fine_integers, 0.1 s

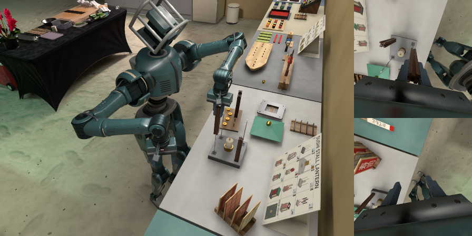R 401 -387 324, -1 0 -100, -70 -71 0, 66. L 418 -6 336, 0 0 -100, -97 -24 0, 22. Base. Camera 843 -791 1086, -50 56 -66, 77 64 -4
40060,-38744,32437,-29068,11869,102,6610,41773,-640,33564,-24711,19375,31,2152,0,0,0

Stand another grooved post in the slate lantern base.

40063,-38761,32432,-29068,11868,102,6610,41844,-704,29525,-24703,19371,32,21,4,3,0
